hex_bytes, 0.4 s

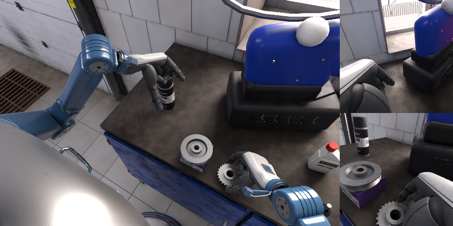R 155 780 264, -46 88 9, 19 0 98, 51, tips 21 19 176, 22 121 178, 9 61 100, -14 57 89, -30 57 80. L -45 554 495, 41 88 -24, -52 1 -86, 94, tips 21 12 176, 21 -144 178, 9 -62 105, -14 -57 94, -30 -55 85. Camera 1673, -7 81 58, 100 9 0

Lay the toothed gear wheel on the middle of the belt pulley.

81E7FD7C8800800800BB47FD8178017F77E37F28007FB7BA8038117BD7F88137D380080080080080080050F800800800800800800800800800800800800800800800
